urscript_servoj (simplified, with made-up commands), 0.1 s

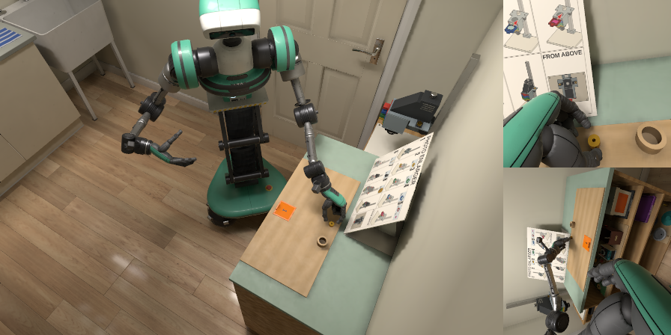R joints -10 37 30 114 115 -89 65, 346 -250 1103, -22 96 16, 71 27 -65, 96, tips 15 -12 123, 21 106 124, 4 106 125, -13 107 122, -28 104 102. L joints 37 13 -19 72 -12 -70 90, 670 262 893, 43 -20 -88, -43 -90 0, 19, tips 15 -24 124, 15 -71 126, 6 -43 74, -10 -40 66, -21 -39 60. Torso joints 317. Base. Camera 1199 -112 2064, -59 8 -81, 19 98 -4
right: servoj([-0.1679, 0.6452, 0.5168, 1.9979, 2.0149, -1.5534, 1.1401])
right: rq_move(0)
right: set_thumb([0.015, -0.012, 0.123])
right: set_index([0.021, 0.106, 0.124])
right: set_middle([0.004, 0.106, 0.125])
right: set_ring([-0.013, 0.107, 0.122])
right: set_little([-0.028, 0.104, 0.102])
left: servoj([0.6510, 0.2289, -0.3244, 1.2649, -0.2025, -1.2256, 1.5699])
left: rq_move(206)
left: set_thumb([0.015, -0.024, 0.124])
left: set_index([0.015, -0.071, 0.126])
left: set_middle([0.006, -0.043, 0.074])
left: set_ring([-0.010, -0.040, 0.066])
left: set_little([-0.021, -0.039, 0.060])
set_torso([0.317])
set_base([0.000, 0.000, 0.0000])

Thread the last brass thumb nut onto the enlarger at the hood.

right: servoj([-0.1678, 0.6458, 0.5182, 1.9984, 2.0161, -1.5539, 1.1409])
left: servoj([0.6503, 0.2367, -0.3518, 1.2326, -0.1948, -1.1904, 1.5949])
left: set_index([0.015, -0.071, 0.125])
set_base([0.000, 0.000, -0.0001])
